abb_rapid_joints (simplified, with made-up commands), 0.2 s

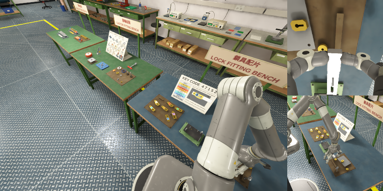R joints -12 55 -56 123 56 54 88, 419 -255 88, 0 0 -100, -97 23 0, 18, tips 0 -22 157, 30 96 176, 0 19 159, -30 96 176. Torso joints 929. Base. Camera 6 196 902, 55 33 -77, 51 -86 0
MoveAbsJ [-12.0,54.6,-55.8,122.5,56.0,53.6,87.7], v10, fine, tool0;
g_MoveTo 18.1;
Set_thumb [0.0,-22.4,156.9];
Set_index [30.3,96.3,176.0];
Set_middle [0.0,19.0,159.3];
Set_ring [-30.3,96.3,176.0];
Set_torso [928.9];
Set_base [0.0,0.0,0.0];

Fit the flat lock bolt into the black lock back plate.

MoveAbsJ [-18.0,53.8,-55.7,123.6,56.2,53.8,92.5], v300, fine, tool0;
g_MoveTo 3.2;
Set_thumb [0.0,-6.2,147.8];
Set_index [30.3,95.0,176.6];
Set_middle [0.0,-7.1,143.6];
Set_ring [-30.3,95.0,176.6];
Set_base [-0.1,0.0,0.0];
